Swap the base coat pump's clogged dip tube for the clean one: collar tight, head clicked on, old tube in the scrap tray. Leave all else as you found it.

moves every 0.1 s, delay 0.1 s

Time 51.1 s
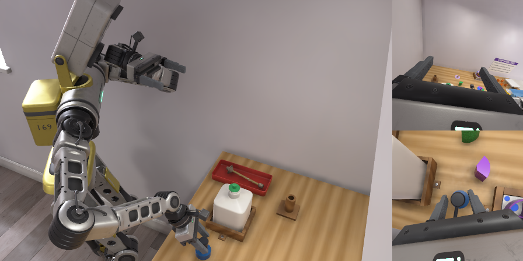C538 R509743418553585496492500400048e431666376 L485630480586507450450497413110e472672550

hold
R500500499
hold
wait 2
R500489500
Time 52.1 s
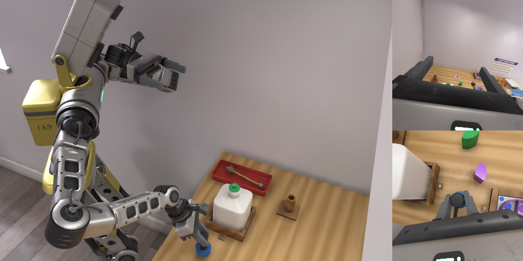C538 R509732417553585496492500400029e427663375 L485630480586507450450497413110e472672550

R500451500
R500451500
R501451501
R503451503
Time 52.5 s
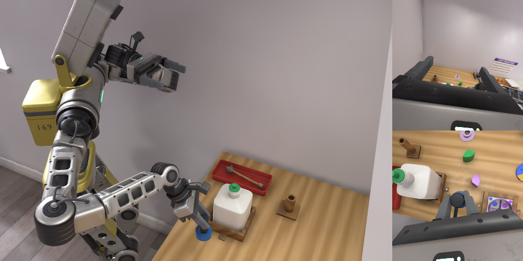C538 R509713417553585496492500400029e424660374 L485630480586507450450497413110e472672550

R506452507
R513459516e529501506
R520469526e542499511 Le500499500
R527482534
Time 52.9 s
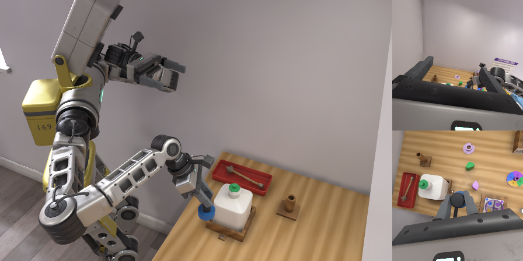C538 R513691423552585496492500400029e436660377 L484630480586507450450497413110e472672551

R530492537
R531500539
R530503539
R527504536
